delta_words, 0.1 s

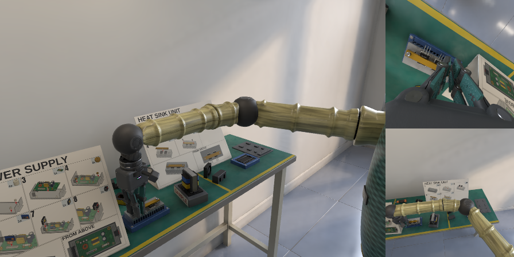R -186 498 682, -1 100 1, -57 0 -82, 8. Base. Camera 566, -1 33 94, 100 2 0

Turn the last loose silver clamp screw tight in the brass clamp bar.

R right 1 away 1 ccw 5 open 15 B500500500
